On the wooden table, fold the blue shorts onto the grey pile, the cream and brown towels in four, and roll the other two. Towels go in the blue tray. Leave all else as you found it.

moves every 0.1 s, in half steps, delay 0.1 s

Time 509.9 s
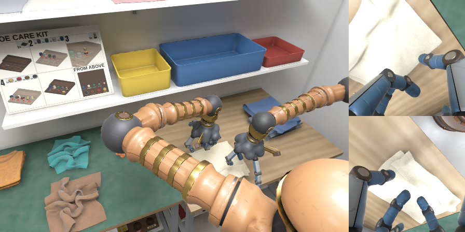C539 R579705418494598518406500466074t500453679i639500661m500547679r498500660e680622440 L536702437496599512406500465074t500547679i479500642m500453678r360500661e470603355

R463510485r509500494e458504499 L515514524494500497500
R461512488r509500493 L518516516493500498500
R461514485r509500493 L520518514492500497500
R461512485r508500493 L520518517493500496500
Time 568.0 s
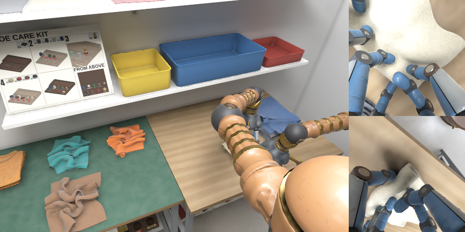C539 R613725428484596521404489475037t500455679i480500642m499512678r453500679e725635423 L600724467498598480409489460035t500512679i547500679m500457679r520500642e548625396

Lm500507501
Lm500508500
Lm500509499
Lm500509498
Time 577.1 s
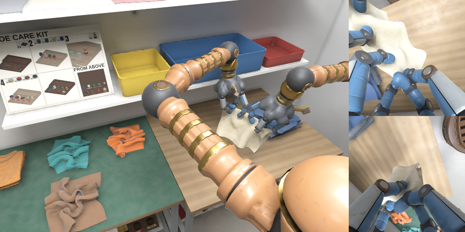C539 R596661427486597521426504433007t500488679i480500642m497515677r453501679e705598437 L567661455517598491437504422007t500502673i548500679m502475679r520500642e492591376

R498446516504470499500 L475446474501470499500
R498444516504470499500m504487493e511472494 L476444476503470497500
R498446516503470497500 L478446477503468497500
R498446516503468497500 L476446476501470499500
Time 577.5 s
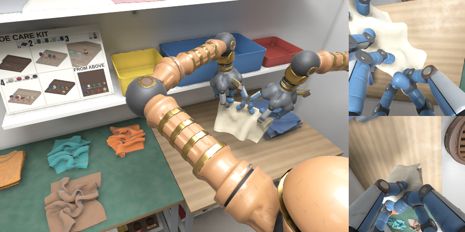C539 R595649431483597519444507417007t500489678i480500642m496516677r453500679e708592436 L561649451520598499458508409007t500502673i548500679m503475679r520500642e484583368

R498446516504468499500m505487493 L476446476503470497500e475468466
R498446516504470499500 L476446476503468497500e476464464
R498448516504470499500m505487494 L478446477503470497500e481464466
R496450518507472499500m505487494 L485450479504472499500
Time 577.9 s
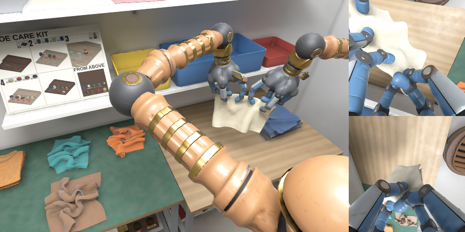C539 R595637435480596517466509406006t500491677i480500642m495517678r452500679e710587435 L556637446521598506482510402007t500502673i548500679m503475679r520500642e477575359

R494452520508474500500 L492454480507474499500
R491454520508474500500 L495454483508474500500
R491456520508476500500 L495454483508474500500
R491456520511476500500e494486500 L496456482508476500500
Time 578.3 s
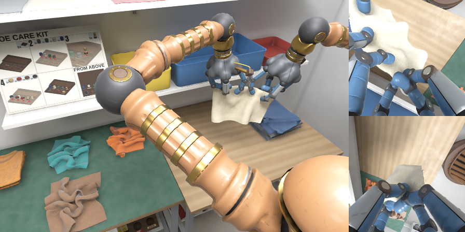C539 R593626439476596517487514402006t500494675i480500642m494520679r452500679e710585435 L553626442519597516503516401007t500501673i548500679m503475679r520500642e474567351

R491456520511474500500m506485492e499486499 L496456482508476500500e493482479
R493454518510474502500e497490500 L496454482508474500500e490500487
R493454521510474502500e496494501 L495456483508474500500e490510493
R493456521510474502500m506485492e493494501 L496456484508476500500e492510494
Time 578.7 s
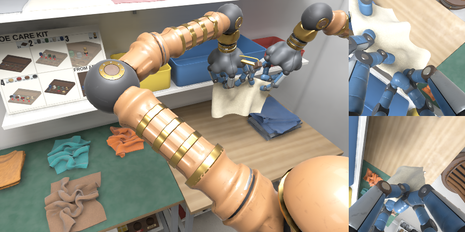C539 R591616444472594519507522403005t500495675i480500642m494520680r452500679e709581434 L552616439515595526522522405007t500501673i548500679m504475679r520500642e472562345

R491456520510476502500m506485493 L497456483508474500500e497496491
R491454520510476502500 L496456482508474500500e499494493
R493454518511476500500m506485493 L496456484510476502500e499500499
R496460516517486503500 L496462496516486504500e500496497
